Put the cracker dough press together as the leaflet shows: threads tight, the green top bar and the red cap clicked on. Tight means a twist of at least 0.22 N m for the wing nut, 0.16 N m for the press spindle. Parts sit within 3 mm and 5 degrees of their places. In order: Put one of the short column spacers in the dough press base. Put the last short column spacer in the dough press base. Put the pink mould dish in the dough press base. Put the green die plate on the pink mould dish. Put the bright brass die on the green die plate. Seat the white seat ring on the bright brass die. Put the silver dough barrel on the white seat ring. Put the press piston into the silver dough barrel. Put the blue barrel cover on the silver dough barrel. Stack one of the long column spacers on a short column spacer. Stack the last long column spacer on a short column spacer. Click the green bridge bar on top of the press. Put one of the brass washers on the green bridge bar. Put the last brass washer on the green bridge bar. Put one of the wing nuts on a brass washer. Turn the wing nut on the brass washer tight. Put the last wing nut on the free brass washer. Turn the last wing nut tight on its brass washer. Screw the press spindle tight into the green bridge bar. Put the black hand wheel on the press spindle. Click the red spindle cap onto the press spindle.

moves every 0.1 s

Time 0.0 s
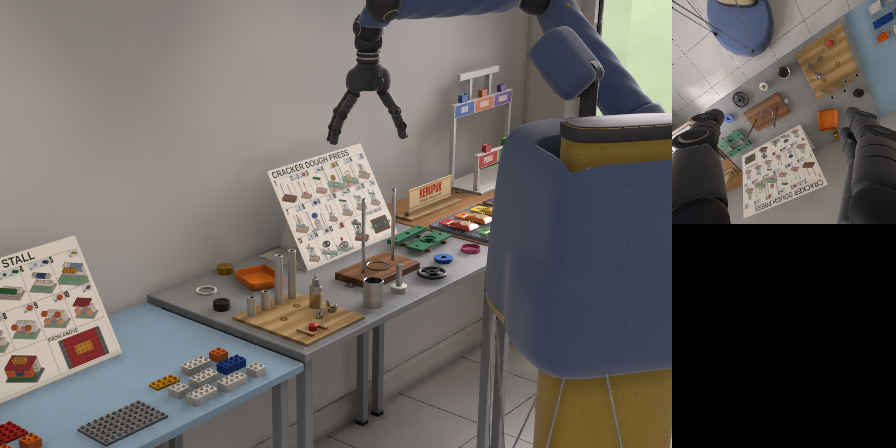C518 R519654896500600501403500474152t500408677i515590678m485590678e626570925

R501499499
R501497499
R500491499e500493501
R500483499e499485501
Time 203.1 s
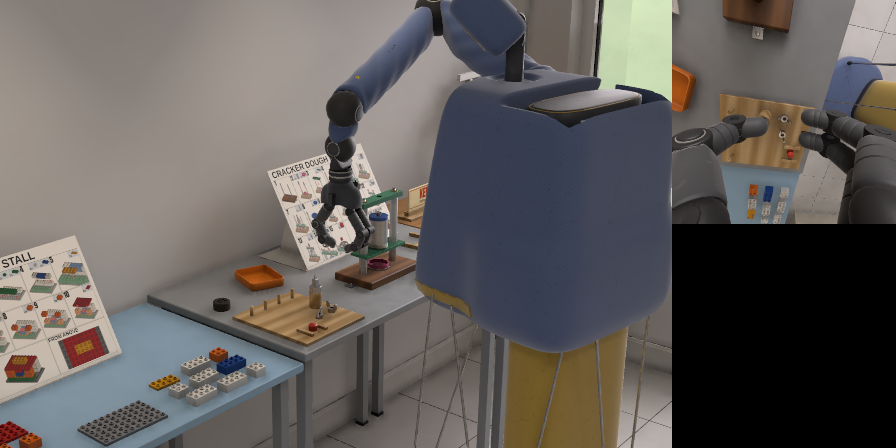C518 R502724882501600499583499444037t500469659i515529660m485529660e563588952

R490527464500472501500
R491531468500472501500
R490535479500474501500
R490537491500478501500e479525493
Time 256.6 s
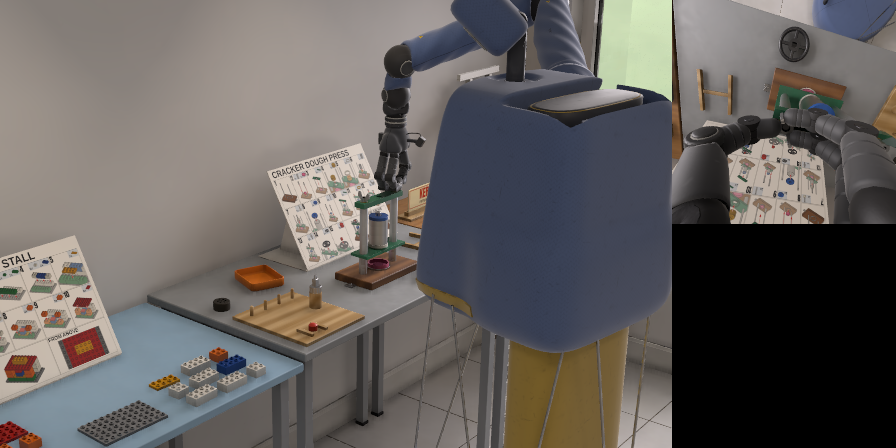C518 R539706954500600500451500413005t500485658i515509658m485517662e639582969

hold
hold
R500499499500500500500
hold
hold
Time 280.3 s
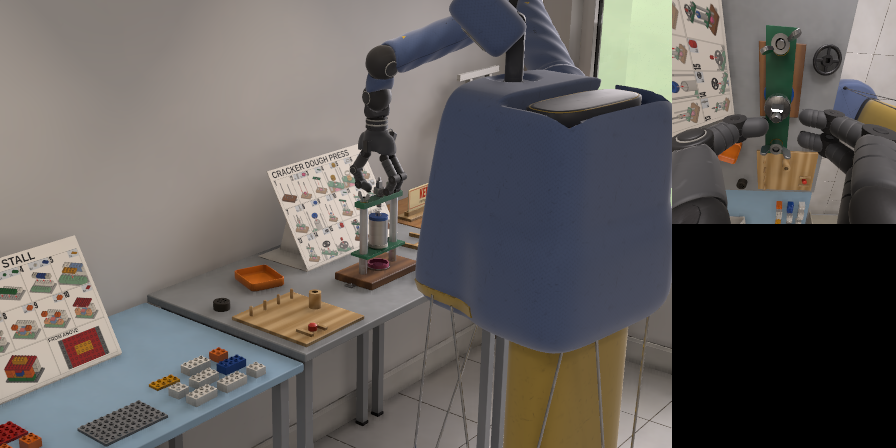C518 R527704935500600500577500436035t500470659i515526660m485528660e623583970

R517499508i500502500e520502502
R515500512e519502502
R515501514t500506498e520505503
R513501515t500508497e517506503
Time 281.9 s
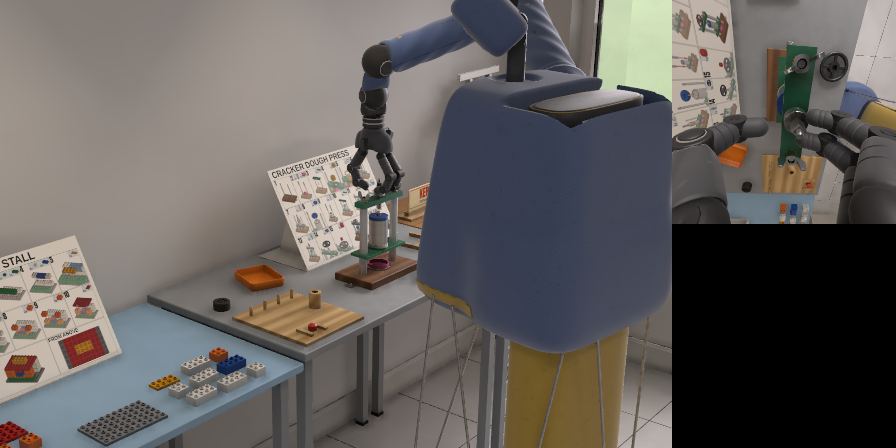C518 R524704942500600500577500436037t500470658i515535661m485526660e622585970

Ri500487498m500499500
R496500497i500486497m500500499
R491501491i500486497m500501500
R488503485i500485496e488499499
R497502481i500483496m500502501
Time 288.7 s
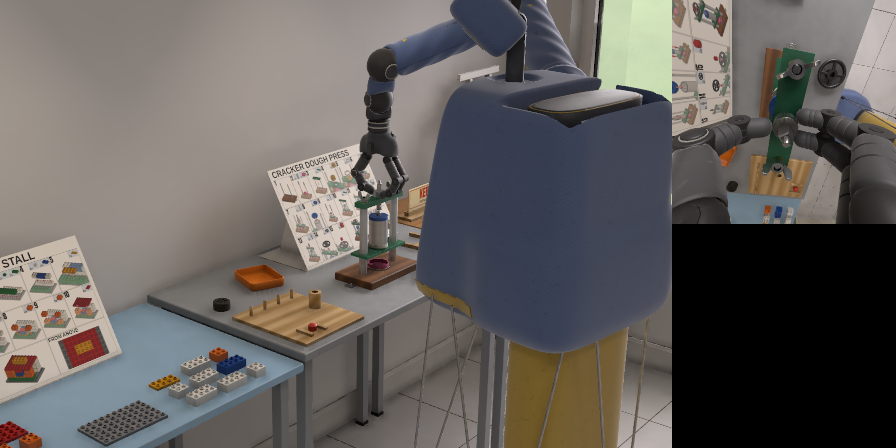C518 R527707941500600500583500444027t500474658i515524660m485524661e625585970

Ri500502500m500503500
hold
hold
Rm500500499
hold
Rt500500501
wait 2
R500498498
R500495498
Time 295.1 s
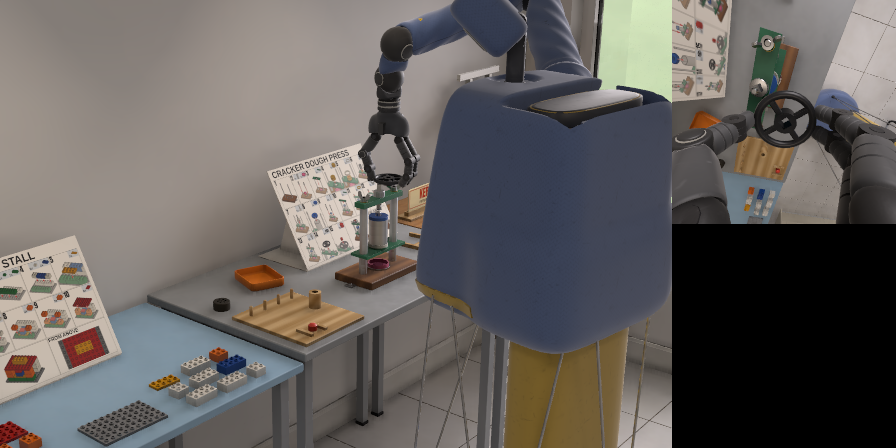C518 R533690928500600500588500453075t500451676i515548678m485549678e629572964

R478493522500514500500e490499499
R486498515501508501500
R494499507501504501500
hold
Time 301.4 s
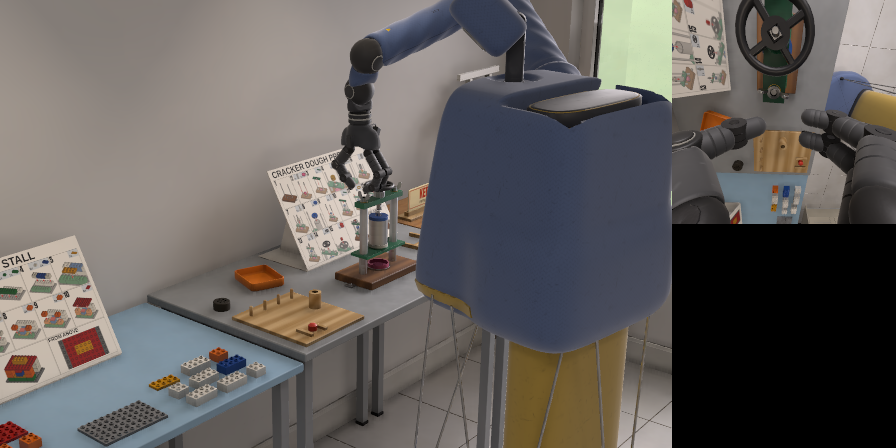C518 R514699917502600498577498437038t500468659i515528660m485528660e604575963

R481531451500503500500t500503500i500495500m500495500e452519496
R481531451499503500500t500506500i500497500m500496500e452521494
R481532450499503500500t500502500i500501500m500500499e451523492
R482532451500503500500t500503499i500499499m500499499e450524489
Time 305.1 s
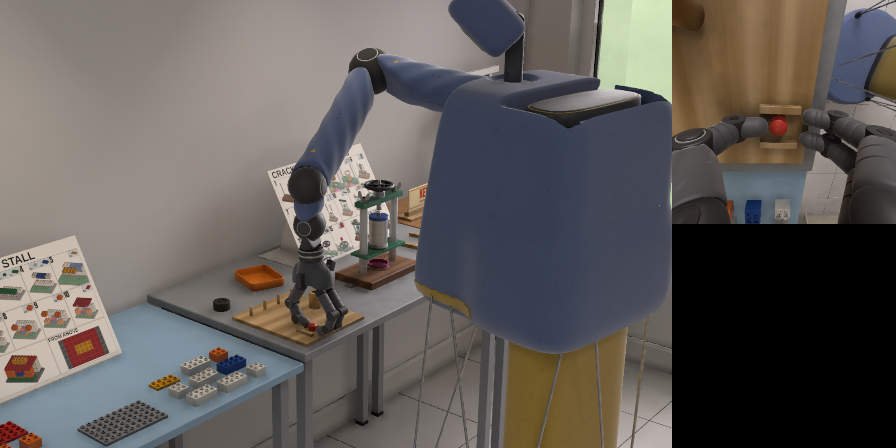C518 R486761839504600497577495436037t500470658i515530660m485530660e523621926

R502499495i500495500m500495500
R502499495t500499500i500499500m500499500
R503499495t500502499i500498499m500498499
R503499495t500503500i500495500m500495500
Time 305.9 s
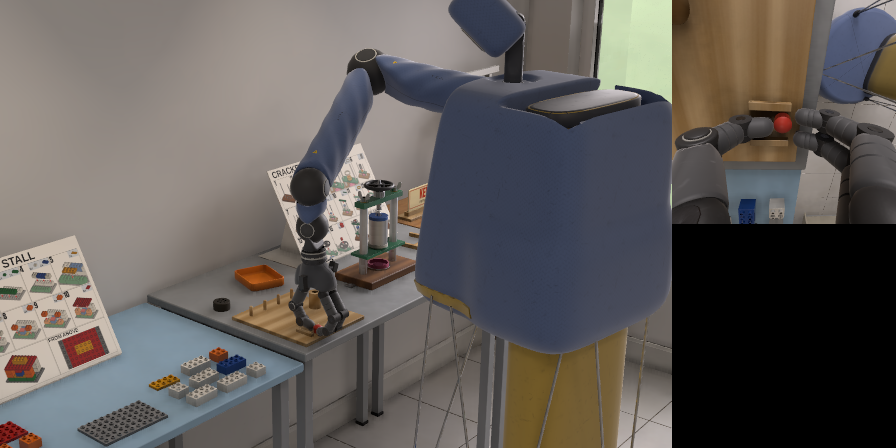C518 R488761837504600497577495436022t500476659i515521660m485522660e522621925

R500499499t500503500i500495500m500495500
Rt500503500i500495500m500495500
Rt500504500i500495500m500495500
Rt500501500i500499500m500495500
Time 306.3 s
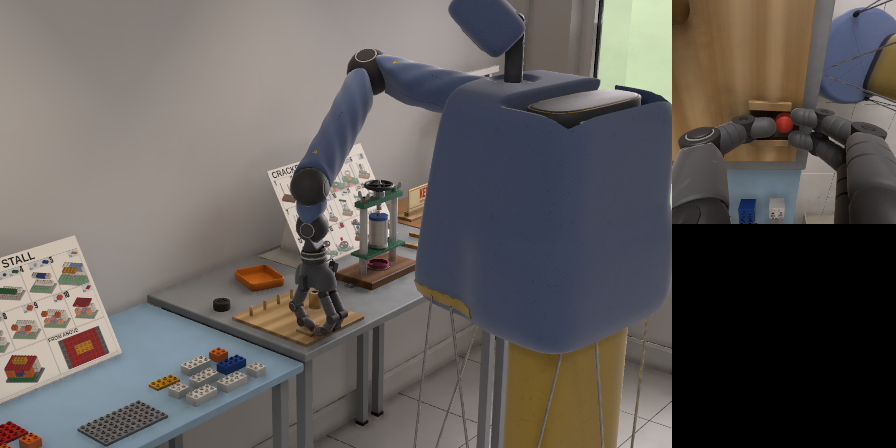C518 R488761837504600497577495436014t500479659i515516660m485516660e522621925

Rt500499500i500501500m500495500
Rm500495500
Rm500495500
Rt500503498i500498499m500499499
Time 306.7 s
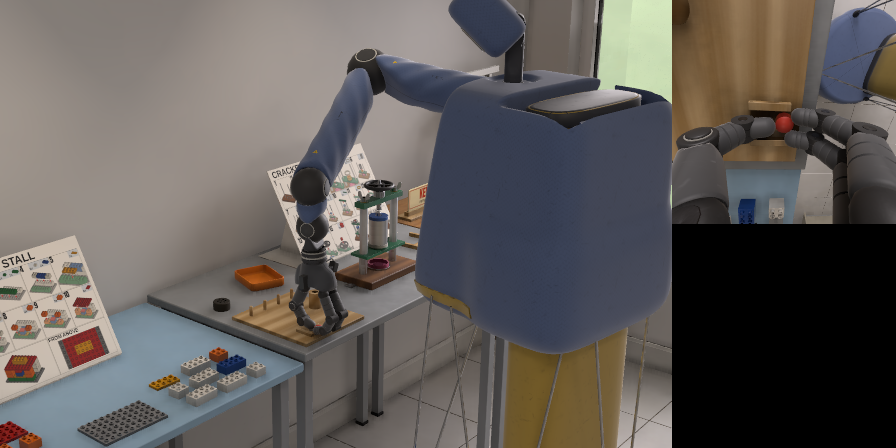C518 R488761837504600497577495436014t500478659i515518660m485511660e522621925

Rt500506497i500495498m500498498
Rt500509496i500493497m500496497
Rt500507498
hold
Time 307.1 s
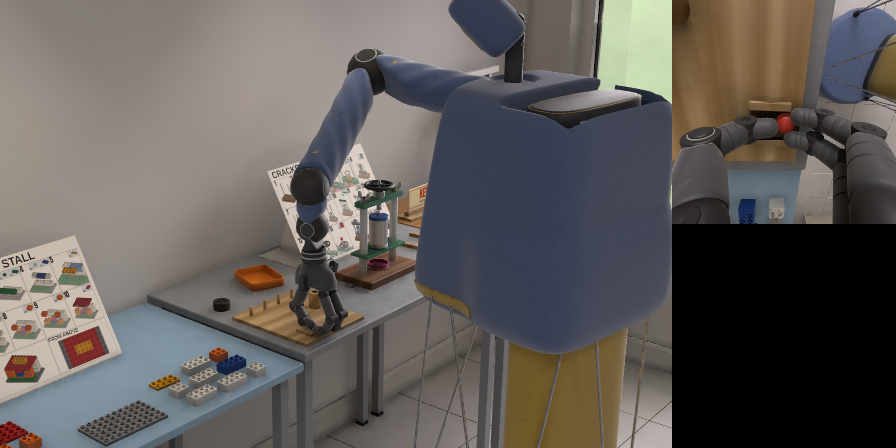C518 R488761837504600497577495436009t500482658i515517660m485511659e522621925

Rt500505498
Rm500497499
hold
R500498499
R500490499i500493497
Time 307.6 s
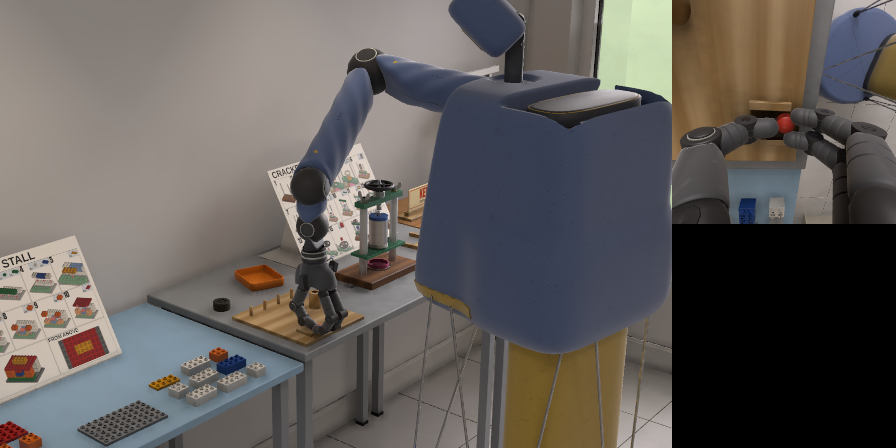C518 R488760837504600497577495436009t500482658i515517660m485510659e522621925

R501480500
R503470507
R506465515
R510462528e529468525
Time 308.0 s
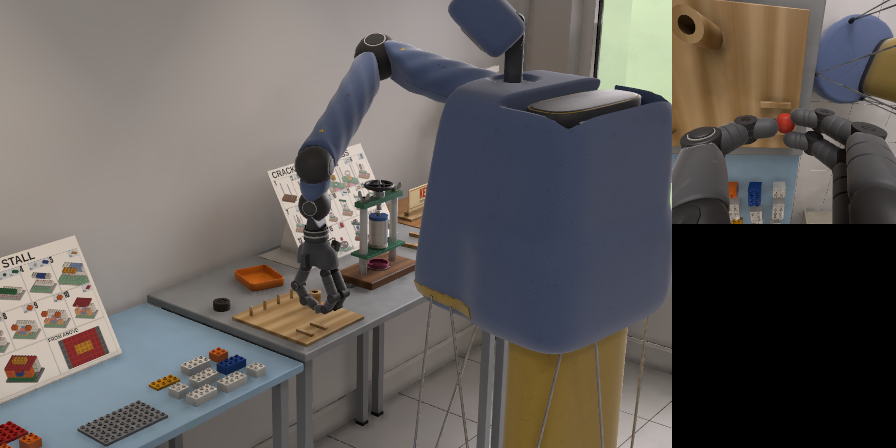C518 R490747842503600497577496436009t500482658i515517660m485510659e527612929

R515464539t500506497m500497499e537467530
R517465543t500507496i500492496m500496498e543470533
R517466544i500491496e546473533
R517467545500500499500t500508496m500495498e548474531
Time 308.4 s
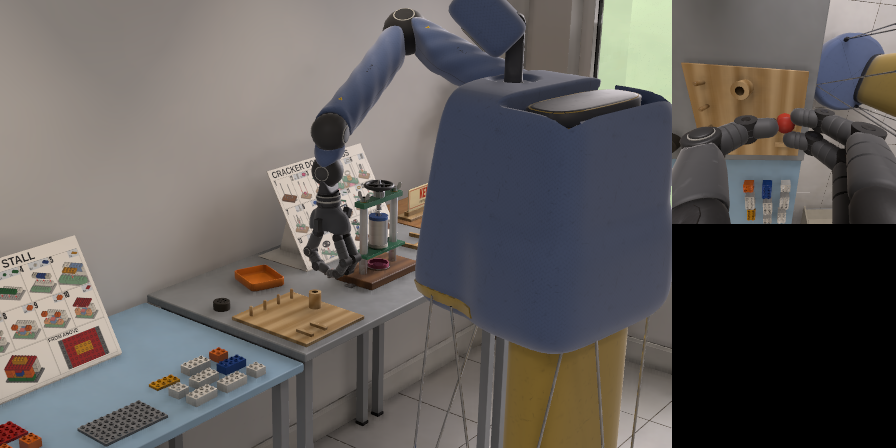C518 R497732862503600497577496436009t500482658i515517660m485510659e545598943

R517468545i500490496e549475528
R517469545e550477525
R517468545e551478522
R516468545e551479520
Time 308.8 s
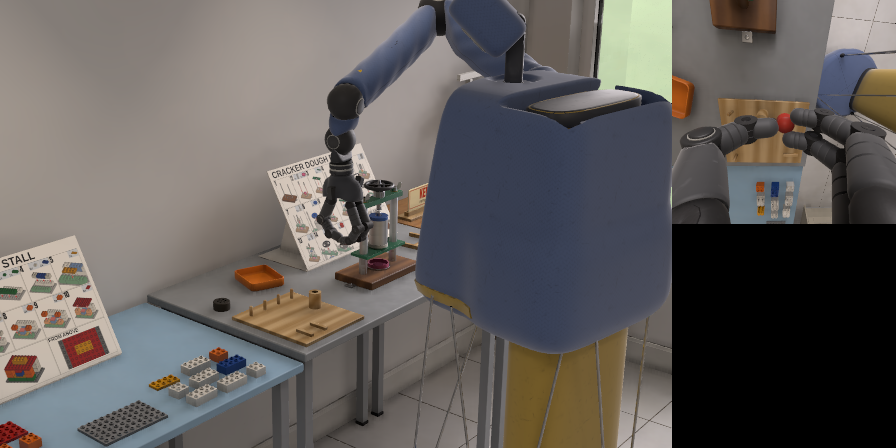C518 R505718883503600497577496436008t500482658i515516660m485509659e568587954

R516468545e551480517
R517468544e551481514
R517468544e550483511
R517468545e549484509
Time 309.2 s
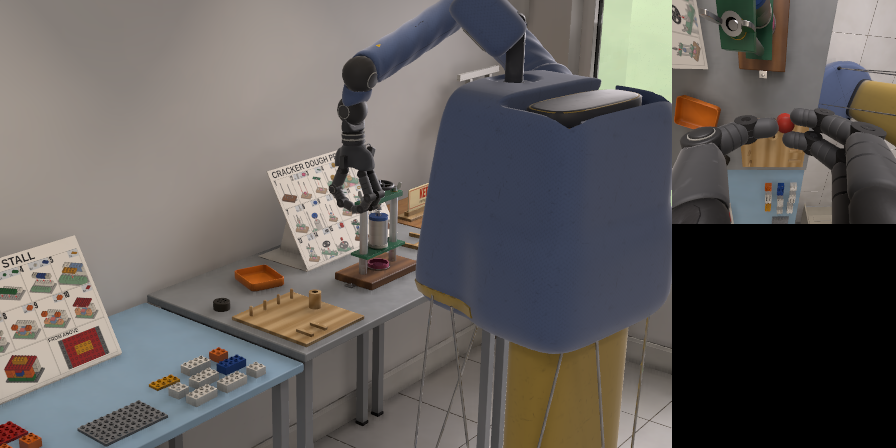C518 R511706901503600497577496436008t500482658i515516660m485509659e591578961

R517469546i500490495m500497499e548486507
R517472547e545490506
R517476547500501499500e542493505
R516484546e537497505
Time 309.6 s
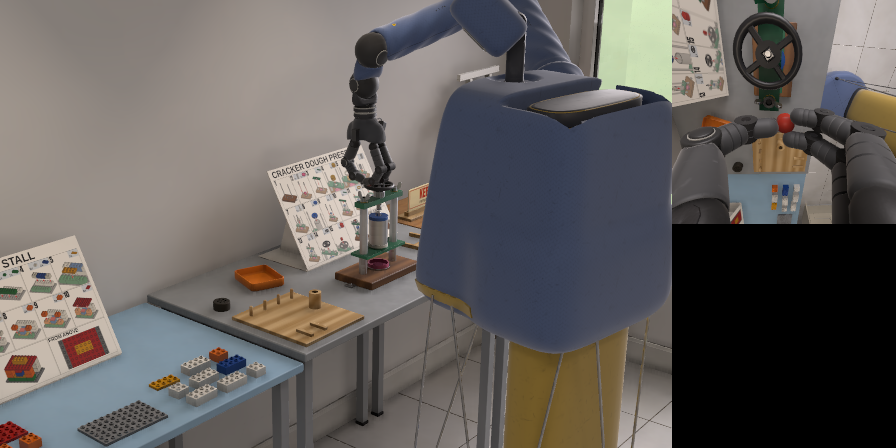C518 R520693925503600496576495436008t500482658i515516660m485509659e612573963

R516493543e531502505
R513499533
R508502521
R503501510t500507496i500491495m500498499
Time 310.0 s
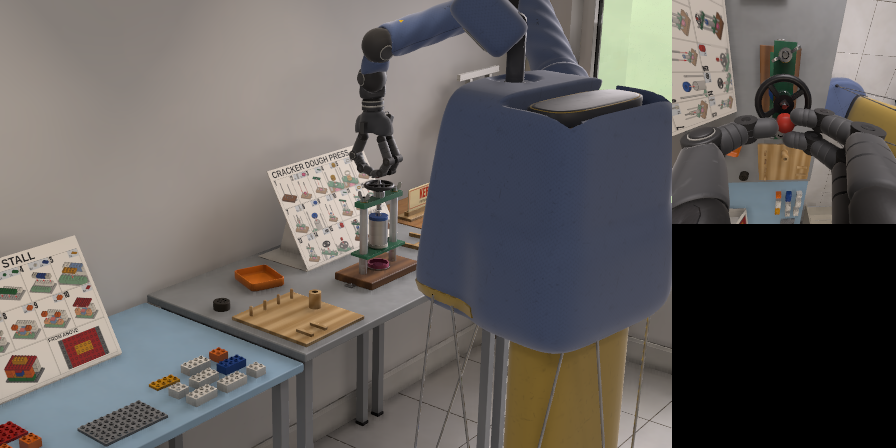C518 R525693938504600496576495436008t500482658i515516660m485509659e623574965

R501500501t500506497i500492496m500499500
hold
hold
hold
hold
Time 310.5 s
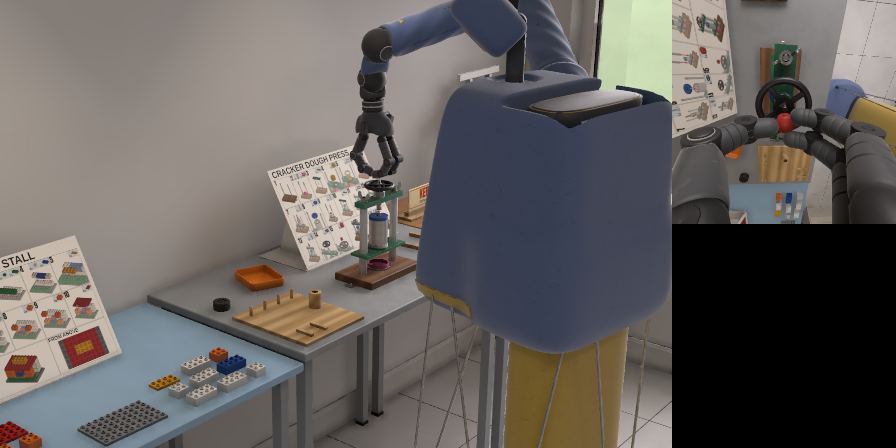C518 R525693938504600497576495436009t500482658i515516660m485510660e623574965

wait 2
R499498498
hold
R500499498
hold
R501499499t500509495i500489494m500496498
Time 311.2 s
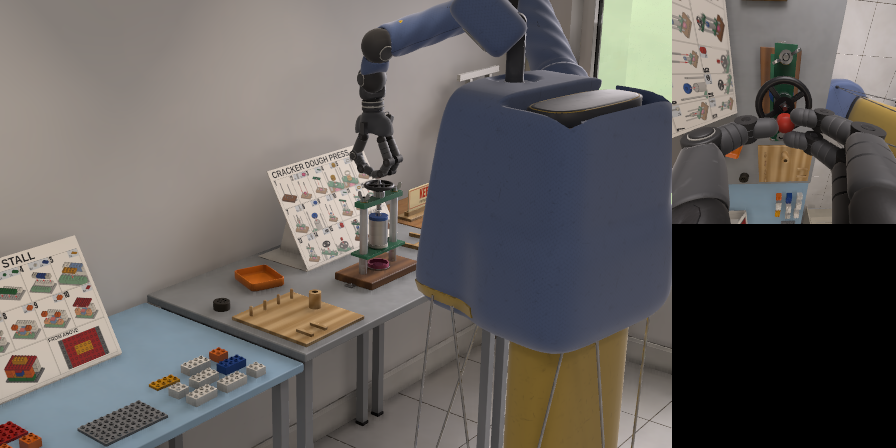C518 R525693938504600497576495436009t500482658i515516660m485510660e623574965

R502500501500500498500t500512494i500487493m500493497
R503501502500500497500t500512493
R502501502500500497500t500513493i500486492m500493497
R502501502500500497500
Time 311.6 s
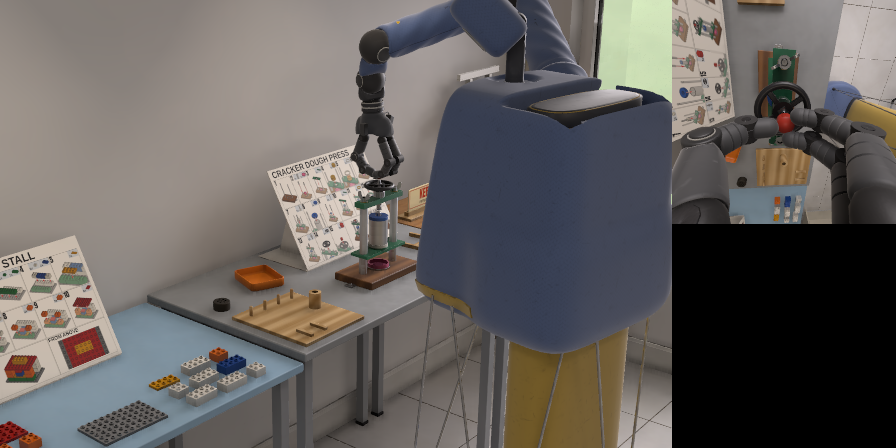C518 R526694939507600496576492436008t500482658i515516660m485508659e621574965

R502502501
R502502500500500498500
R502502500
R500503499
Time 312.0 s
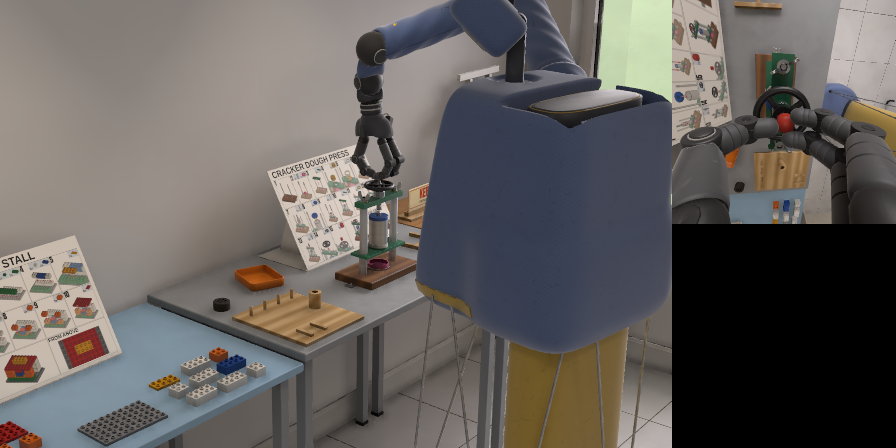C518 R527695940510599496576490436007t500482659i515516660m485508659e619575965

R500504498
R500504498
R500505498t500515492i500484491m500493497
R500505498t500516490i500483490m500492496
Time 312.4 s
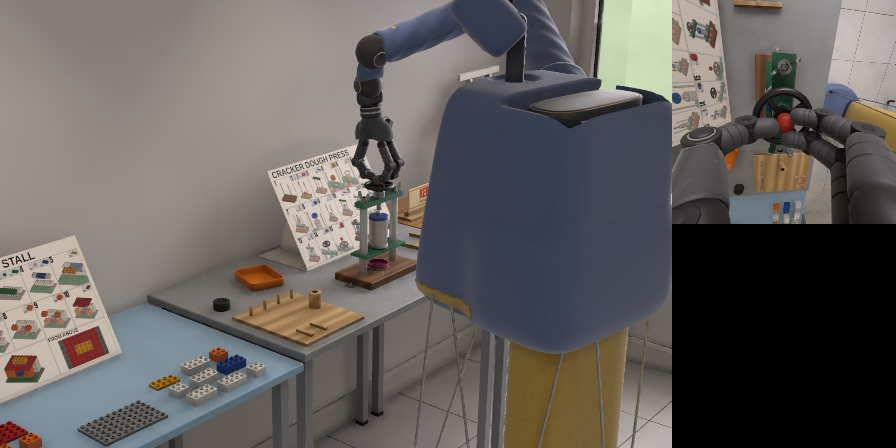C518 R527697940510599496576490436007t500482659i515516660m485508659e619576966

R500505498
R500506498i500482490
R500508497t500518489i500481489m500491495
R501509497t500517490m500492496
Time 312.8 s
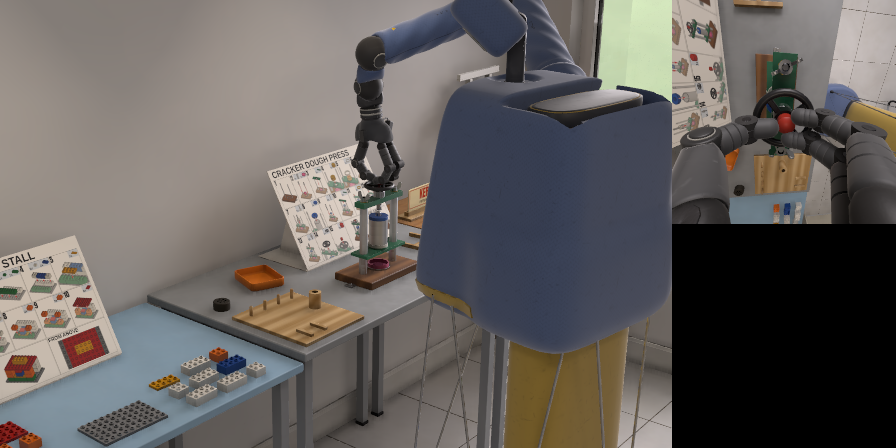C518 R527698941510599497576490436007t500483658i515517660m485507659e618577966

R500499499500500500500i500482492m500489493
R500499498
hold
hold
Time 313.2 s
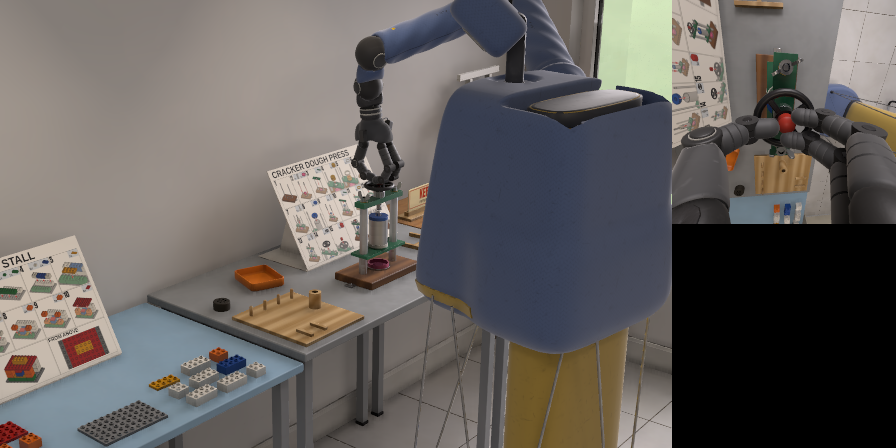C518 R527698941510599497576490436006t500483658i515518660m485506658e619577966

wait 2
R501499497
R501497497
R501495497
R501494497t500517489m500491495
hold
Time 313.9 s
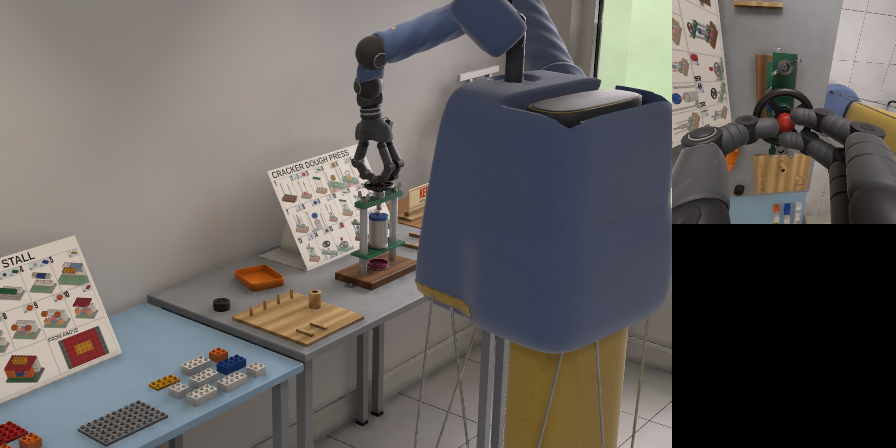C518 R527698941510599497576490436005t500483659i515516661m485504658e619577966

hold
R500497497t500514491i500487493m500495497
R500498498t500505497i500495498m500499499
Rt500499500i500501500m500501500
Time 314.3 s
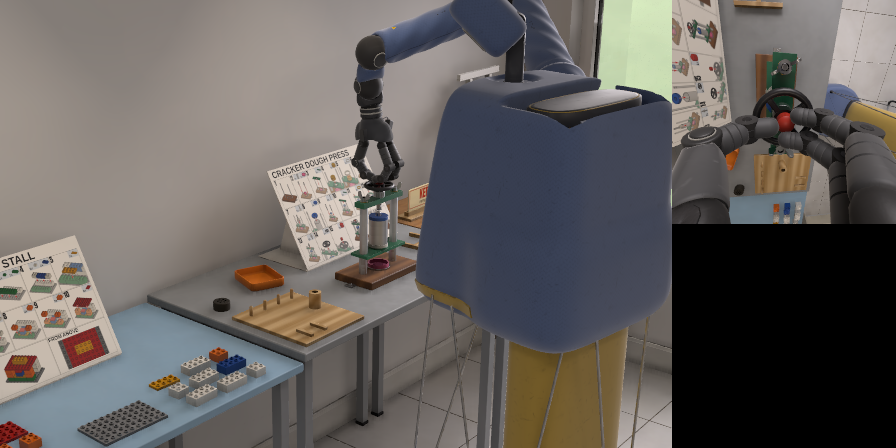C518 R527698941510599497576490436005t500482659i515516661m485504657e619576966

Rt500498500i500502500m500503500
R500498498t500497500i500503500m500504501
Rt500496500i500504500m500506501
Rt500491501i500509499m500516502
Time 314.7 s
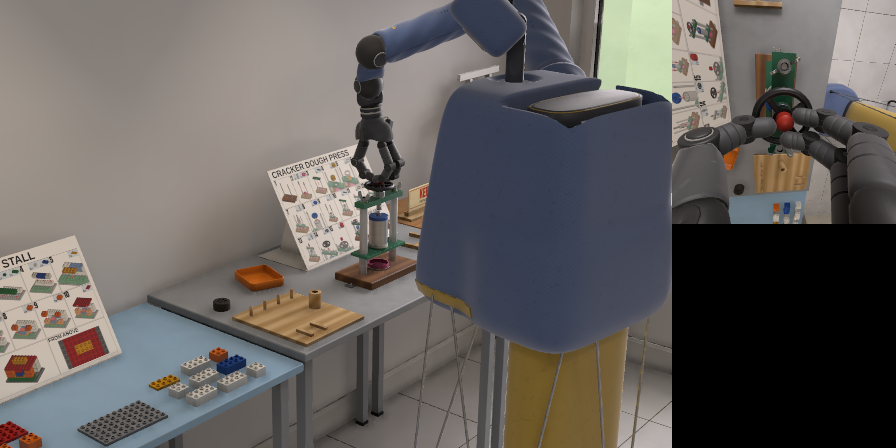C518 R527697940510599496576490436012t500479660i515520662m485507658e619576966

R500497499t500494499i500505499m500519502
R500488499t500498499i500502499
R500477498t500502499i500499499m500506501e506482492
R503470495500500501500t500494500i500507500m500509501e513477490
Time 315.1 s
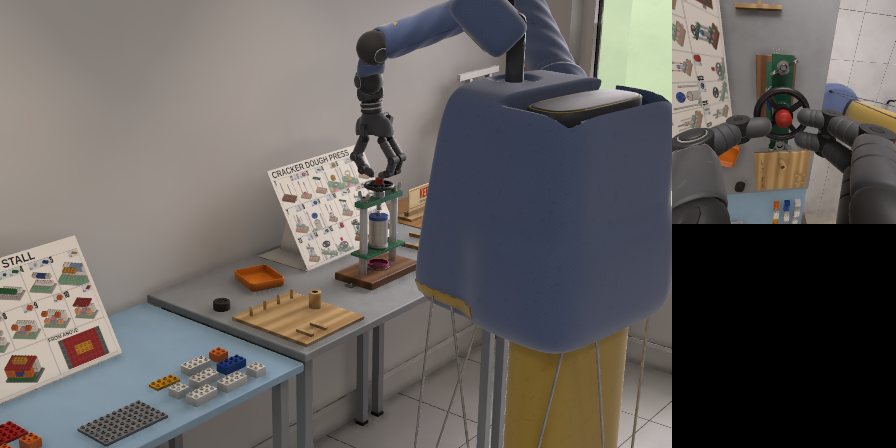C518 R527693940510599496576490435028t500474659i515524661m485525660e620573964

R508465491501500502500t500488504i500516508m500516509e521481492
R517458485501500504500t500484513i500520516m500519517e534483492
R524451480501500504500t500486515m500514514
R526450478501499504500
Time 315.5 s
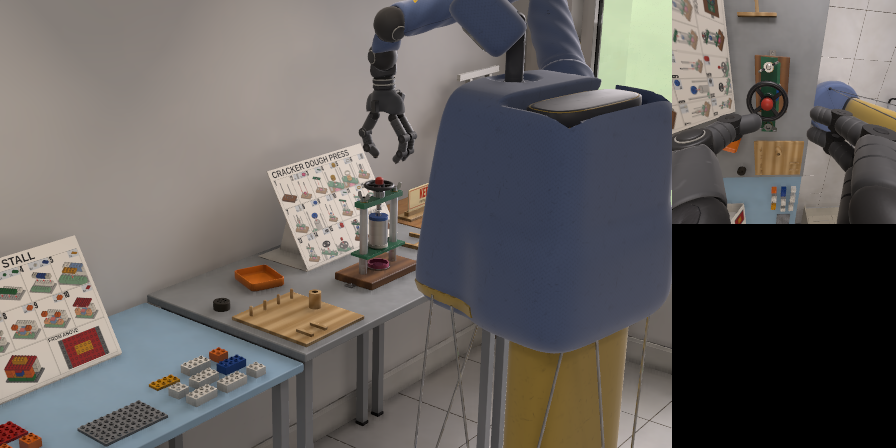C518 R534675935504600498576496435064t500458670i515544675m485544675e634563960

R524454478501500503500e539484487
R518464483500500502500t500498502e531480484
R511475489500500501500t500500499e522479483
R505487494t500499499e511487490
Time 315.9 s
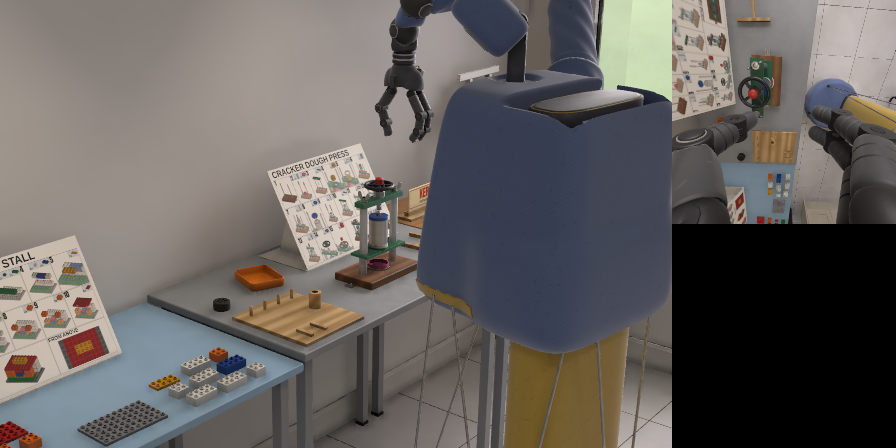C518 R542660928499600500577500436069t500454676i515545676m485545676e648554952

hold
hold
hold
hold
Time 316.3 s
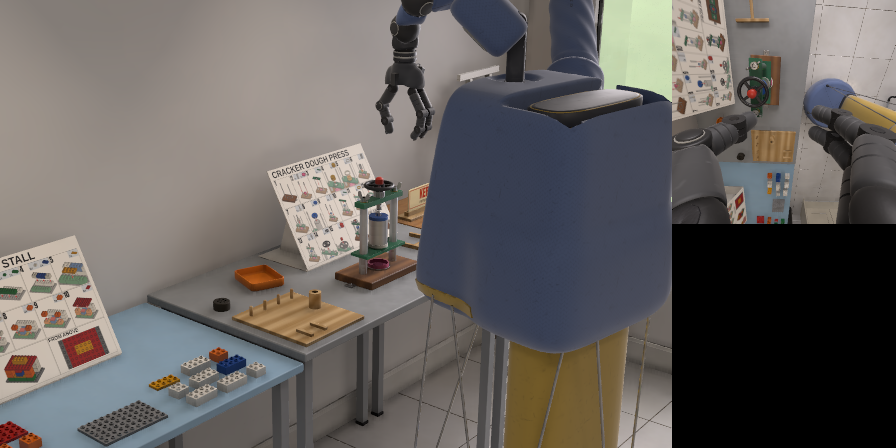C518 R543659928500600499576500436070t500453675i515545676m485545676e649553952

hold
hold
hold
hold
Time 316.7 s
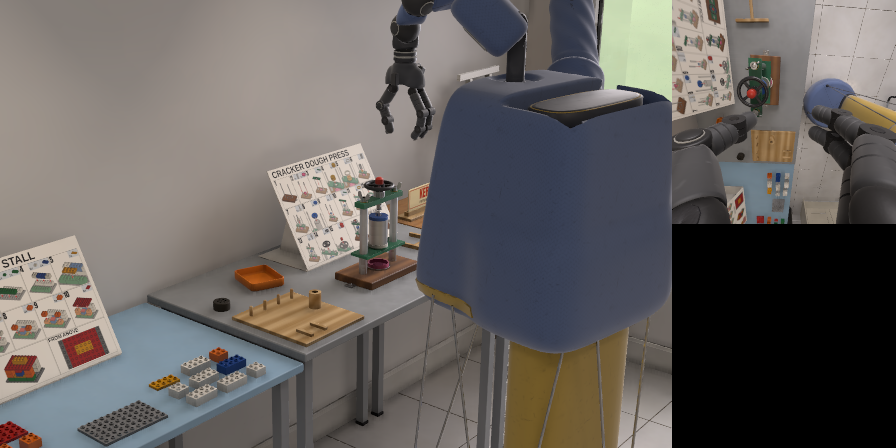C518 R543658928500600500576500436070t500453675i515545676m485545676e649553951

hold
hold
hold
hold
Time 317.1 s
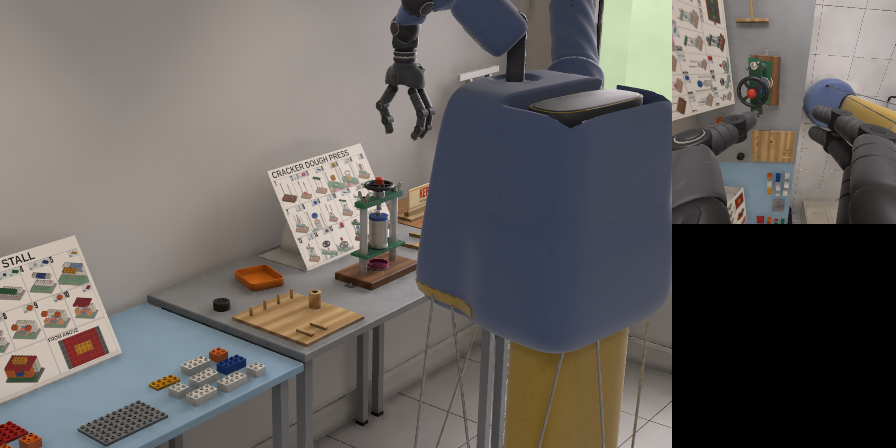C518 R543659928500600499576500436070t500453675i515545676m485545676e649553951

hold
hold
hold
hold
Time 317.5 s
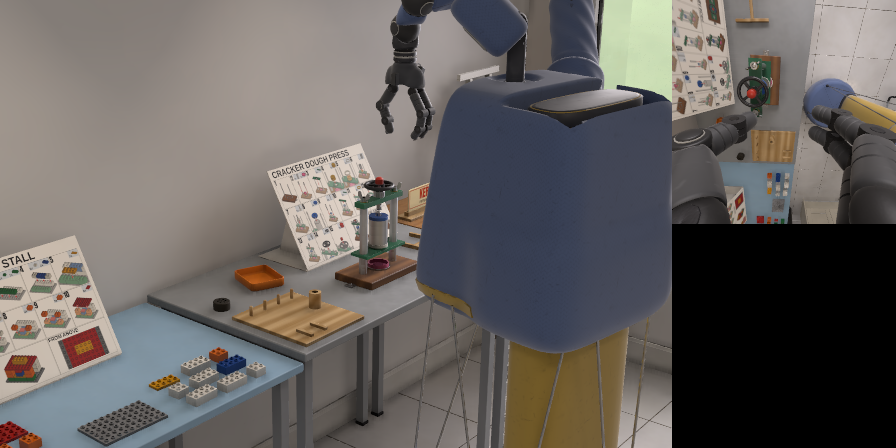C518 R543659928500600499576500436070t500453675i515545676m485545676e649553951

done
